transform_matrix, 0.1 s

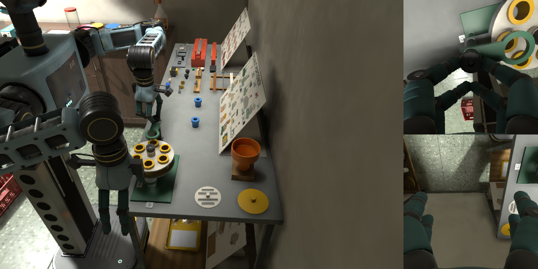R 403 -401 1147, 0 0 -100, 0 100 0, 112, tips 19 -66 131, 19 66 131, -19 66 131, -19 -66 131. L 362 18 1065, 0 1 -100, -24 -97 -1, 22, tips 18 19 130, 19 -19 131, -19 -6 126, -19 6 126. Base. Camera 588 -749 1631, -5 77 -64, 100 6 0
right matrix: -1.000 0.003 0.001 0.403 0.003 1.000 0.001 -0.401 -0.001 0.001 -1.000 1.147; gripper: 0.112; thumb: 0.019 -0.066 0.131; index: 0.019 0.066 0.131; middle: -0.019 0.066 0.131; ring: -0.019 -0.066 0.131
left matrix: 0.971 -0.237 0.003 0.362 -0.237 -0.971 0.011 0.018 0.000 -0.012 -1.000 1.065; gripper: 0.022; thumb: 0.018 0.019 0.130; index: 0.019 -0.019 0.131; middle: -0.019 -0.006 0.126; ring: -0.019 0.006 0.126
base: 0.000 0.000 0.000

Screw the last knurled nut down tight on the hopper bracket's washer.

right matrix: -1.000 0.003 0.000 0.404 0.003 1.000 0.001 -0.401 0.000 0.001 -1.000 1.147
left matrix: 0.650 -0.760 0.008 0.369 -0.760 -0.650 0.008 0.028 -0.001 -0.011 -1.000 1.065; gripper: 0.007; thumb: 0.018 0.003 0.124; index: 0.019 0.006 0.120; middle: -0.019 0.005 0.121; ring: -0.019 -0.004 0.122
